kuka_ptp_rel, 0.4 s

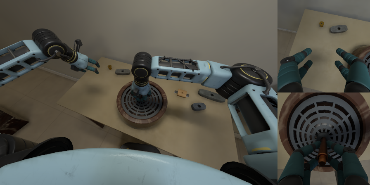R joints 85 14 -88 104 84 -91 -157, 383 32 132, 4 1 -100, -39 -92 -3, 10, tips 18 -13 130, 19 13 131, -19 5 130, -19 -5 130. L joints 82 83 -75 123 -105 74 -50, 491 328 206, 48 -2 -88, -3 -100 0, 61, tips 19 39 131, 19 -38 131, -19 -39 131, -19 39 131. Torso joints 635. Base. Head 7 56. Camera 124 10 563, 55 7 -83, 12 -99 0

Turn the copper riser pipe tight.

R: PTP_REL {A1 -0.78, A2 -2.41, A3 0.69, A4 -3.23, A5 -0.65, A6 -1.75, A7 24.35}
R: GRIP(0.0)
R: SET_thumb({thumb_x 0.0, thumb_y 7.6, thumb_z -5.7})
R: SET_index({index_x 0.0, index_y -10.3, index_z -12.1})
R: SET_middle({middle_x 0.0, middle_y -9.1, middle_z -12.0})
R: SET_ring({ring_x 0.0, ring_y 9.5, ring_z -12.9})
L: GRIP(61.5)
